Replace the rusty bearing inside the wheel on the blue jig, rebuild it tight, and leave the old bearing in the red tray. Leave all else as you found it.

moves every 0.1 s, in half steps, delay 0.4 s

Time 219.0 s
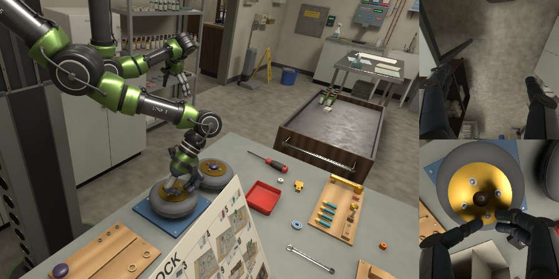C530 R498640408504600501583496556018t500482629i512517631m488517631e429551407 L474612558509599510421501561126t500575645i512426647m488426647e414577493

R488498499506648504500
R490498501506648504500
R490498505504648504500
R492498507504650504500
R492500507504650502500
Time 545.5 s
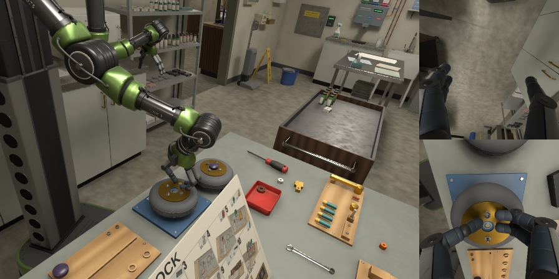C530 R494640417501600500592499460017t500482629i512517630m488516630e430551427 L433612624507599512408501540126t500575645i512426647m488426647e391577546

R499498504497362501500
R498498506497360501500
R498498506497360501500
R496500505498360499500
R496502505500362500500
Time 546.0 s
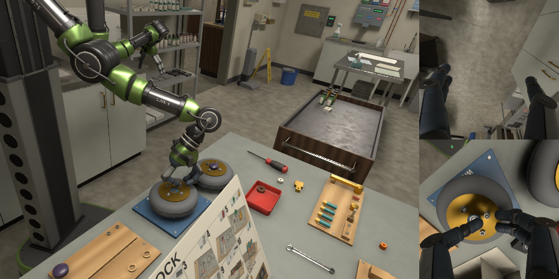C530 R496640418501600500582499558017t500482629i512517630m488516630e430553435 L433612624507599512408501540126t500575645i512426647m488426647e390577546

R492504504500362500500
R492506504498364499500
R493506502499394497500
R496502501499438497500
hold
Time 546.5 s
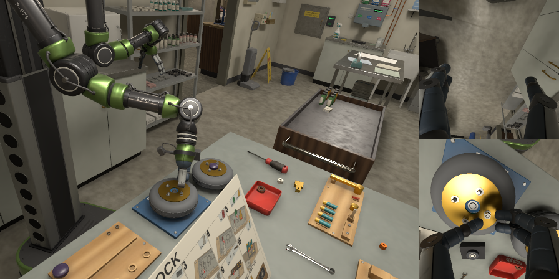C530 R496640420500600501492499600017t500482629i512517630m488516630e412566440 L433612624507599512408501540126t500575645i512426647m488426647e391577546

hold
hold
hold
Rt500505500i500495500m500495500
hold
